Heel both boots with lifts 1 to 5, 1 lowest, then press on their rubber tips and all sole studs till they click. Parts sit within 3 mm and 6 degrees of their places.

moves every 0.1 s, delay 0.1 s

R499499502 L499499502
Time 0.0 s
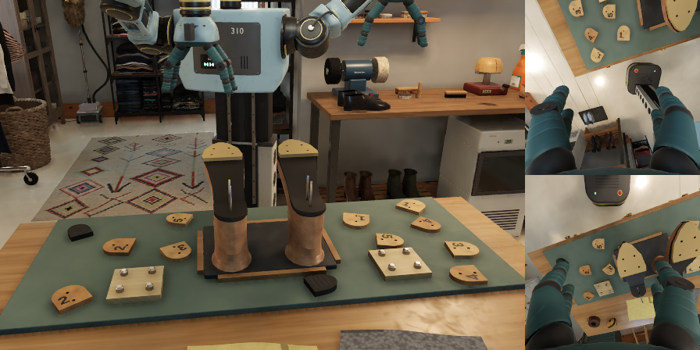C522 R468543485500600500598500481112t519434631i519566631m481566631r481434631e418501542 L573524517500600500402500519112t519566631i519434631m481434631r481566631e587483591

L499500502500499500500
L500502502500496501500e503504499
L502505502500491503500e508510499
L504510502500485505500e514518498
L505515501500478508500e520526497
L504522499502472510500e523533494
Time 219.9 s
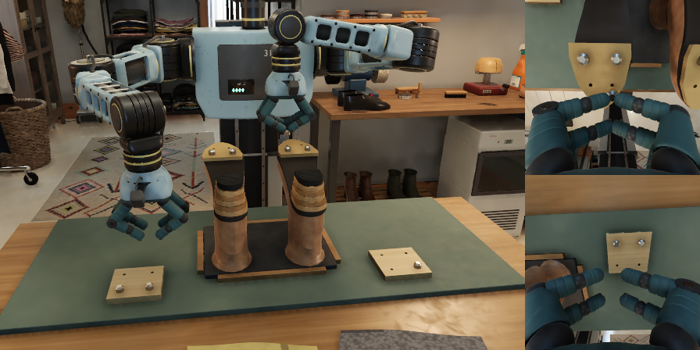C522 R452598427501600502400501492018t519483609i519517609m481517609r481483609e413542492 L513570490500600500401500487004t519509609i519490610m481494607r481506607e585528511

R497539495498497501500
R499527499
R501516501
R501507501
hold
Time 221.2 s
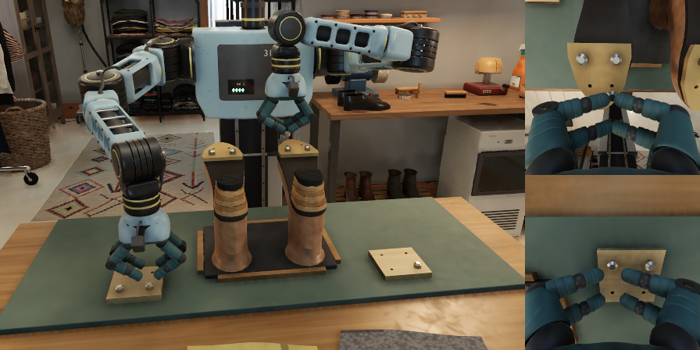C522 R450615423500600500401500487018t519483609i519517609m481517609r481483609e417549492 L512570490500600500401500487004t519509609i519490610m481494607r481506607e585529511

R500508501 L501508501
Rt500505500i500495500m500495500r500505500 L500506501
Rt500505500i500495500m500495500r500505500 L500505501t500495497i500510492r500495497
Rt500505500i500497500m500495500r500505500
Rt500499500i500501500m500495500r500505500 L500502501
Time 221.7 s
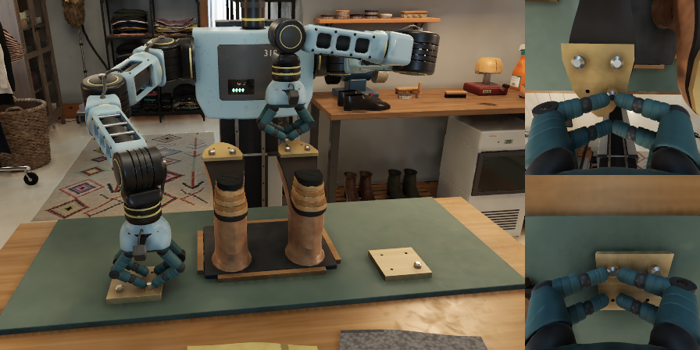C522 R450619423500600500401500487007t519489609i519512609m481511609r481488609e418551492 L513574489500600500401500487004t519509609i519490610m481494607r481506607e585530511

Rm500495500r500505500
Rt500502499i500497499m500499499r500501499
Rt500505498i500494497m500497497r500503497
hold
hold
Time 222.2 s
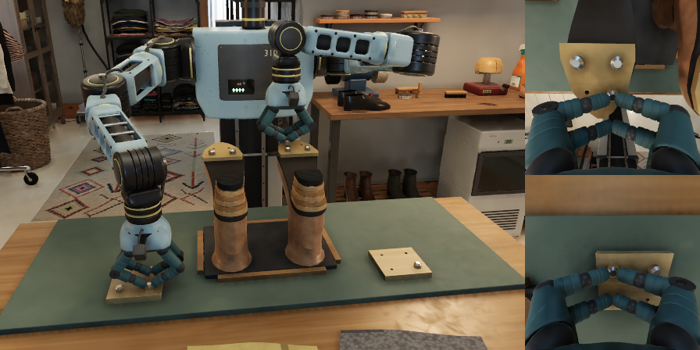C522 R450619423500600500401500487005t519490609i519512609m481507609r481493609e418551492 L513575489500600500401500487004t519510610i519490609m481494607r481506607e585531511

R500499501
R500498501
R500497501
R500496502
hold
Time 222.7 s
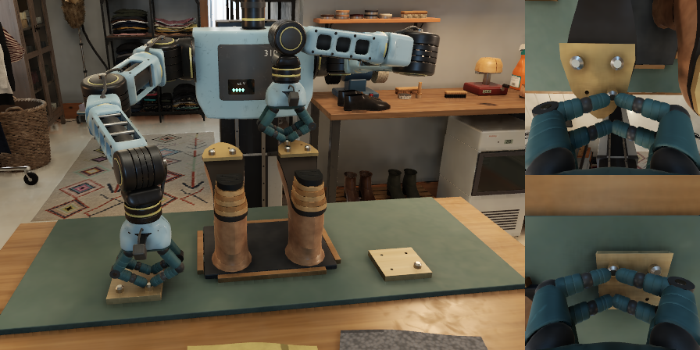C522 R450619423500600500401500487004t519491609i519511609m481506608r481493608e418551492 L513575489500600500401500487004t519510610i519490609m481494607r481506607e585531511

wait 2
R500499501
hold
L500500501
R500497501 L500504501
R500495501 L500509501
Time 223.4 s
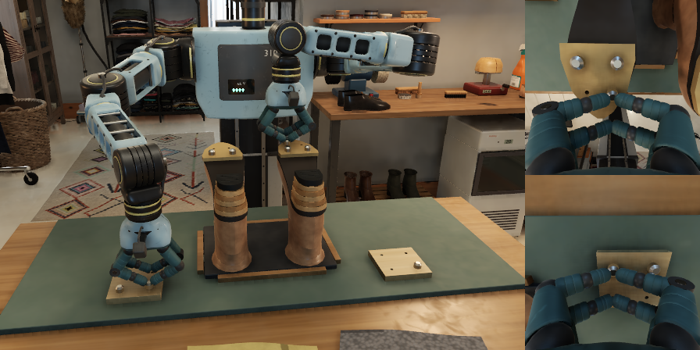C522 R450618423500600500401500487004t519491609i519511609m481506608r481493608e418550492 L513575489500600500401500487004t519510610i519490609m481494607r481506607e585531511

R500489501 L500514501
R500482502 L500518501
R502468504 L500520501t500494496i500509495
R504455507 L500520501t500496499i500507498m500504498r500497498
R508442515 L501513501t500499501i500503500m500501499r500499499
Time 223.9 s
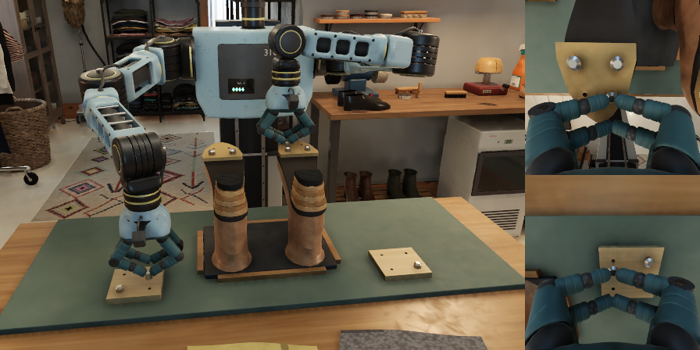C522 R450614423500600500401500487004t519491609i519511609m481506608r481493608e417548492 L512577489500600498401500487004t519509607i519489607m481494607r481506607e585532511

R513435524 L501505501t500502502i500500502m500499500r500501500
R518434535e479471508 L501498501t500504503i500498503m500497500r500503500e498503499
R523437544 L501493501t500506503i500496503m500495500r500505500e499496500
R526443553 L501493501t500508503i500493504m500492501r500508501
R529449560 L501492502i500492503m500493501r500507501
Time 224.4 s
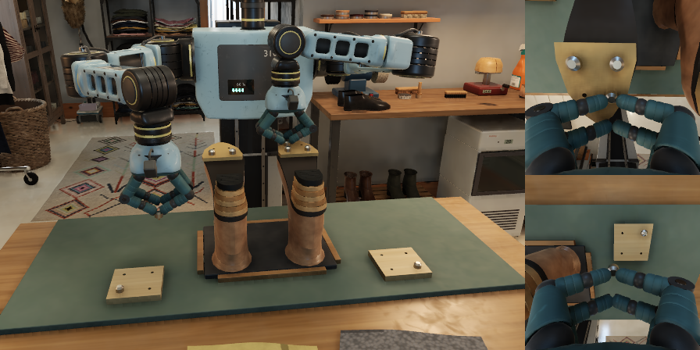C522 R456586434500600499401499487004t519491609i519511609m481506608r481493608e408537494 L512577489500600499401500487010t519512608i519487606m481491607r481509607e585532511

R531456565 L501489502t500502501i500498502m500495501r500505501
R533463567 L503484500m500497501r500504501
R534471569 L515483488i500502500
R535478569 L531485474
R533488567 L547492461m500499500
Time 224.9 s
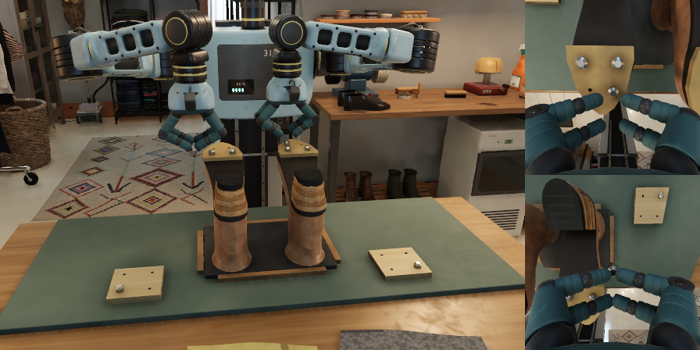C522 R469568460500600498401499487004t519491609i519511609m481506608r481493608e404530497 L514571488500600500401500487019t519517609i519482609m481484609r481516609e585529512

R531497560 L557500453
R524506548 L561509450
R517512534 L562515449
R509514520 L561522449
R504512510 L559527450
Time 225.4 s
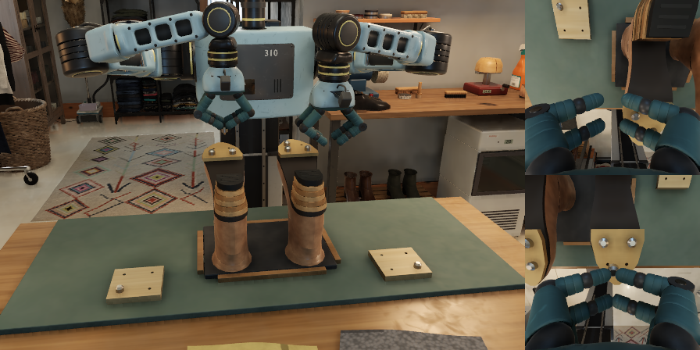C522 R481567484499600499401499487004t519491609i519511609m481506608r481493608e408528496 L536572469499600501401499487018t519517609i519483609m481483609r481517609e594532517

L557534452
L554540454
L550549458
L544556463
L535560472
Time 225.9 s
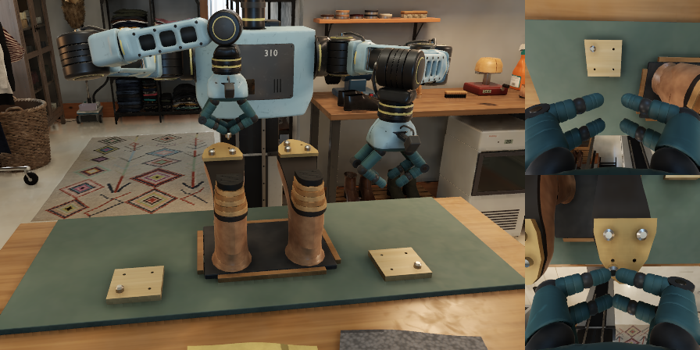C522 R482570486499600500401499487004t519491609i519511609m481506608r481493608e408529495 L560587448499600501401499487018t519517609i519483609m481483609r481517609e594538516

L525560480
L515552489
L507541494
R499500502 L503527498
L500517500
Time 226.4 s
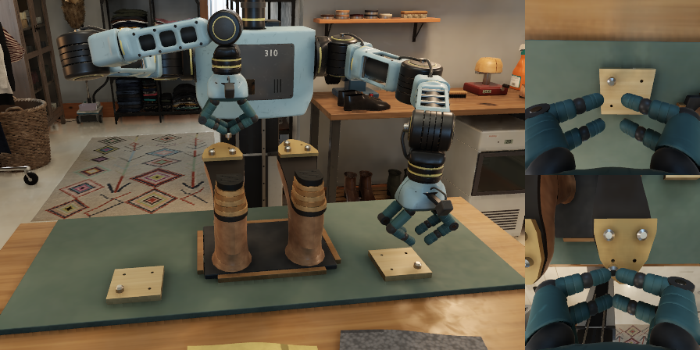C522 R482570486500600500401500487004t519491609i519511609m481506608r481493608e408529495 L571610439500600501401500487018t519517609i519483609m481483609r481517609e589547513

L499508501
hold
hold
hold
hold
R500503500e501498500 L500503501
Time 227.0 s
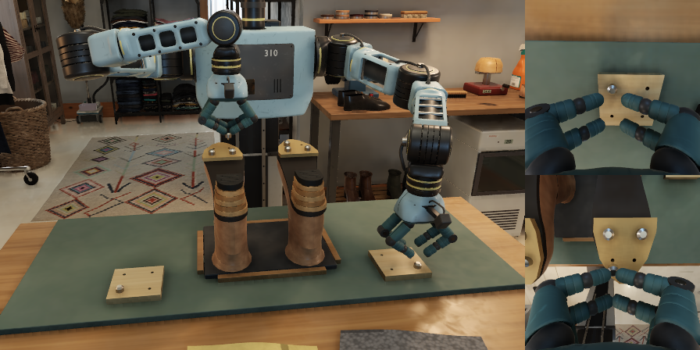C522 R482570486500600500401500487004t519491609i519511609m481506608r481493608e408529495 L571615438500600500401500487018t519517609i519483609m481483609r481517609e588549513

R501506499 L499508501
R501509499 L499512502
R500510500 L499512502t500495500i500505500m500505500r500495500
R499509501
R499507501 L500503501t500495500i500505500m500505500r500495500
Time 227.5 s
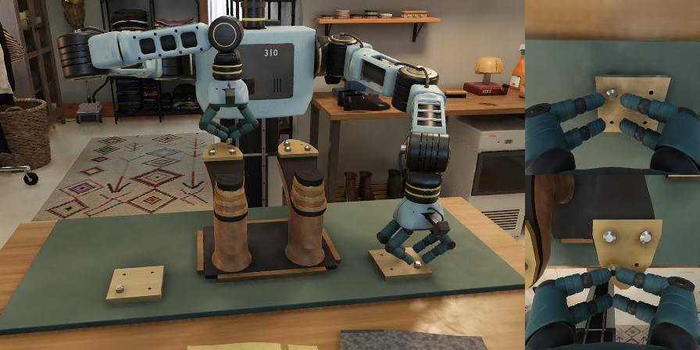C522 R482573485499600500401499487004t519491609i519511609m481506608r481493608e408529495 L571619438500600500401500487014t519515609i519485609m481485609r481515609e587551513

R500505501 Lt500495500i500505500m500505500r500495500
R500503501 Lt500495500i500505500m500505500r500495500
Lt500495500i500505500m500505500r500495500
Lt500501499i500500499m500505500r500495500
Lt500499499i500502499m500501500r500499500
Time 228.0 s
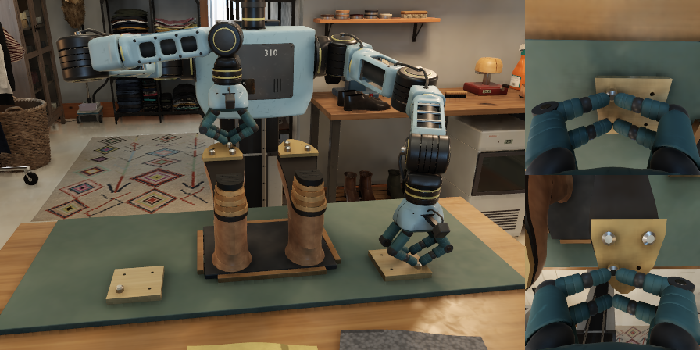C522 R482575485500600500401500487004t519491609i519511609m481506608r481493608e408530495 L571619438500600500401500487004t519509610i519489610m481492609r481508609e587551513

Lt500497498i500505497m500502498r500498498
L499500502t500496498i500505497m500502497r500498497
hold
L500499502i500506497m500503498r500497498
L500498501t500495497i500507496m500503498r500497498
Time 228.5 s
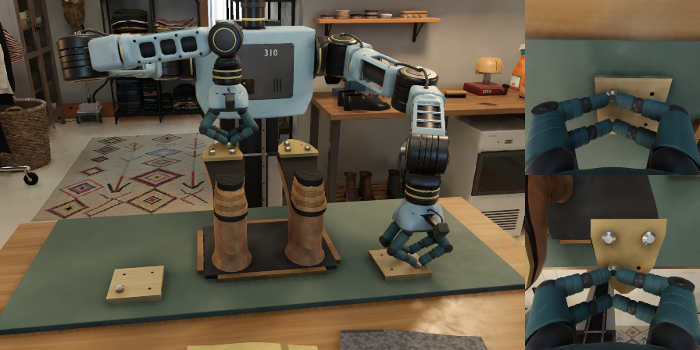C522 R482575485500600500401500487004t519491609i519511609m481506608r481493608e408530495 L571619438500600500401500487004t519509609i519489610m481494608r481507608e587551513

L500497501
L499496501i500508494m500504497r500496497
hold
Lt500494496i500509493m500505496r500495496
Rt500504498i500494497m500496498r500503498
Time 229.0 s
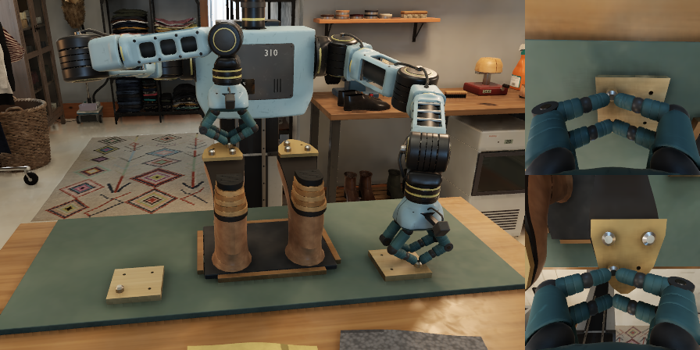C522 R482575485500600500401500487004t519491609i519511609m481506608r481493608e408530495 L571618438500600500401500487004t519509610i519489610m481494607r481506607e587551513

Ri500493496m500496497r500504497
hold
R500501501t500505496i500492494m500495496r500505496
R500505501 L500497502
R500509501 L500495502
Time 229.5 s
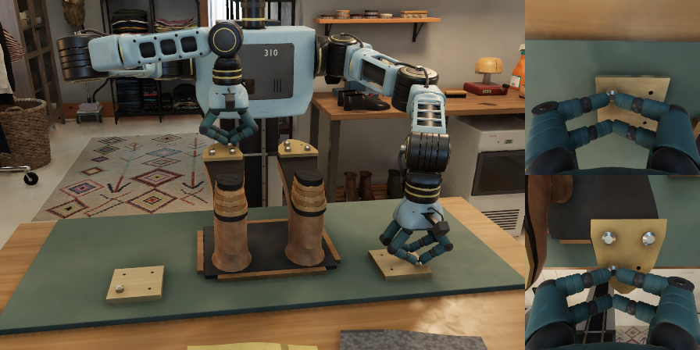C522 R482575485500600500401500487004t519491609i519511609m481506607r481494607e408530495 L571618438500600500401500487004t519509610i519489610m481494607r481506607e587551513

R499514501 L500488502
R499518501 L499481502500501500500
R499519501 L495466505500504500500
R499519501t500504499i500493498m500496497r500504497 L489453511500509500500
R499513501t500501501i500497501m500499499r500502499 L479443521501514500500
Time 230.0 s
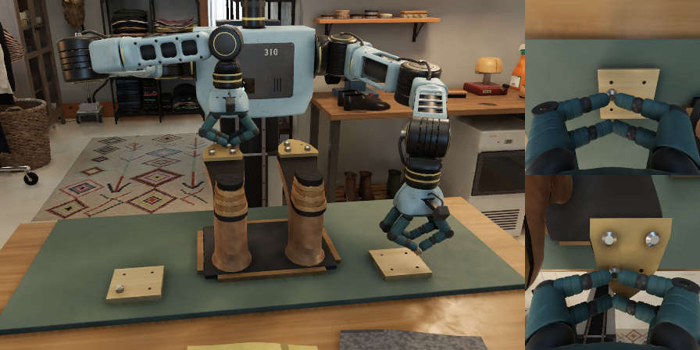C522 R483577485500600498401500487005t519492606i519512606m481505607r481494607e407531495 L571612439500600499401500489004t519509610i519489610m481494607r481506607e589548513

R498505500t500498502i500500502m500501500r500499500 L470438531501519500500
R498498500503500500500t500496503i500502503m500503500r500497500 L462440540501522500500
R498493500t500494503i500505503m500505500r500495500 L457445547501525500500e516476513
R499493501t500492504i500507504m500509501r500492501 L453451552501526500500
R499493502t500493503i500506503r500493501 L450456556501527500500
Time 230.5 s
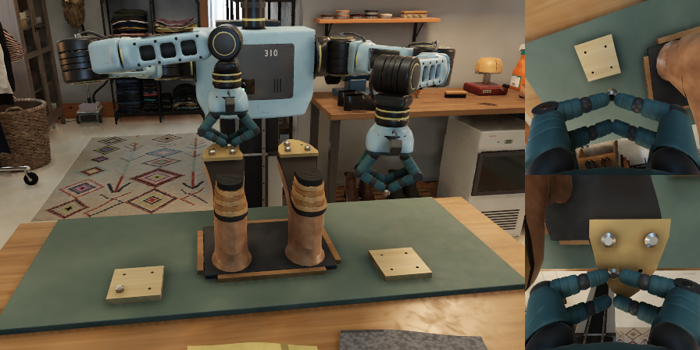C522 R482576485500600500401500487012t519487607i519516607m481509608r481490608e407532495 L557585454500600499402500520004t519509610i519489610m481494607r481506607e597538519

R500489502t500497501i500500502r500495501 L448461559501526500500
R498484499m500503501r500497501 L447467560502525500500
R488482485i500498500 L449474557502522501500
R477485467 L453481553502518501500
R464493450m500501500r500499500 L461488544502513501500
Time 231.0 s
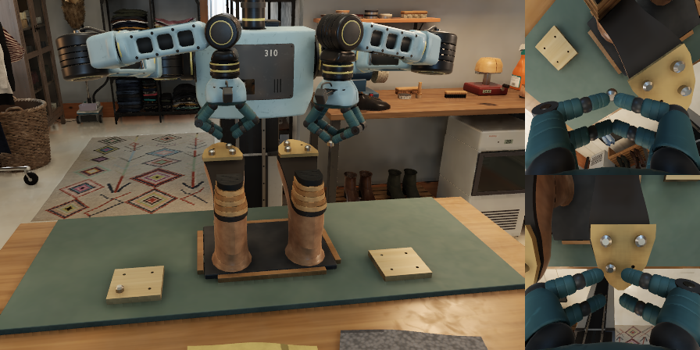C522 R481571484500600500401500487018t519483609i519517609m481516609r481484609e407530496 L537571476500600499414501551004t519509610i519489610m481494607r481506607e598531520

R458501440 L469494534501509500500
R454509436 L480501522
R453515435 L489504513
R454521436e496506502 L496504507
R455526437 L499502503501500501500
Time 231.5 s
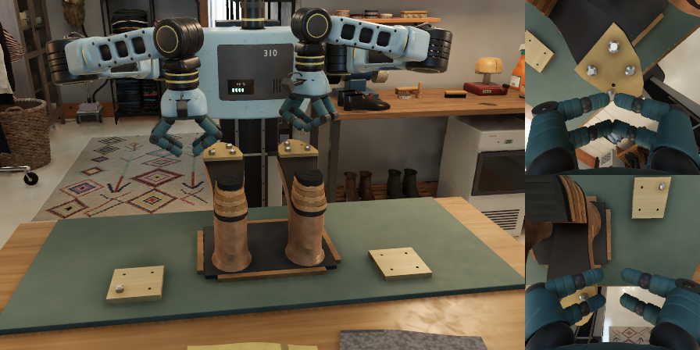C522 R462573457501600501401501487018t519483609i519517609m481517609r481483609e401532499 L525569490500600499421501562004t519509610i519489610m481494607r481506607e594530517

R457533439
R459540442
R462549447
R466556453
R474560464
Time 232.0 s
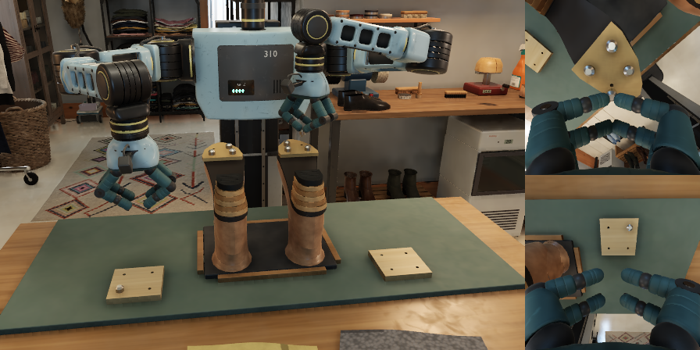C522 R446587433501600502401501487018t519483609i519517609m481517609r481483609e404537497 L524570490500600500421500562004t519509610i519489610m481494607r481506607e594530517

R481560474 Li500510492
R489552485
R494541492
R498528498
R500517500
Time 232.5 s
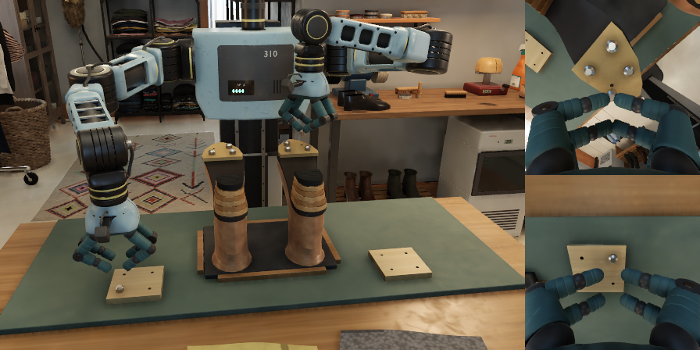C522 R438610422500600501401500487018t519483609i519517609m481517609r481483609e412546493 L524570490500600500421500562004t519509610i519489610m481494607r481506607e594530517

R501508501
hold
hold
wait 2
R500504502 L499503501
R501508502 L499507500
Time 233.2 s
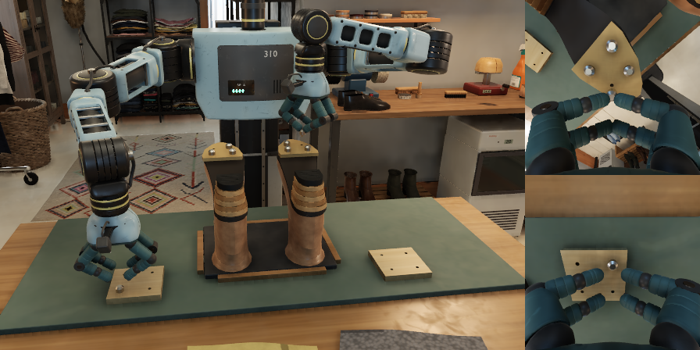C522 R438615421500600500401500487018t519483609i519517609m481517609r481483609e412548493 L524570490500600500421500562004t519509610i519489610m481494607r481506607e594531517

R501512502 L499510500
R501512501t500505500i500495500m500495500r500505500 L500510500
R500508502 L500508501
R500503502t500505500i500495500m500495500r500505500 L500506501
Rt500505500i500495500m500495500r500505500 L500504501
